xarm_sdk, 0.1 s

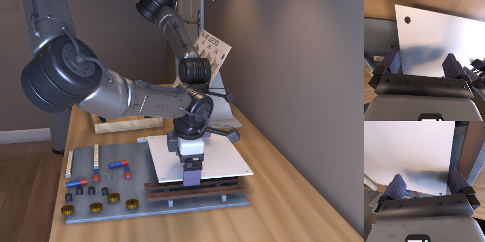R 335 -252 65, 0 33 -94, 0 -94 -33, 94. L 406 -39 65, 0 -33 -94, 0 -94 33, 94. Base. Camera 164 -1299 521, 14 94 -31, 99 -16 -3
right.set_servo_cartesian([334.9, -252.1, 65.2, -160.5, 0.1, 0.2])
right.set_gripper_position(850)
left.set_servo_cartesian([406.0, -38.5, 65.3, 160.5, -0.1, 0.2])
left.set_gripper_position(850)
base.move(0.0, 0.0, 0.0)

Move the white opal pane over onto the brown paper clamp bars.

right.set_servo_cartesian([325.8, -291.3, 66.2, -160.0, 0.0, 0.5])
left.set_servo_cartesian([395.9, -83.9, 66.3, 160.0, 0.1, 0.3])
base.move(0.0, -0.1, 0.0)
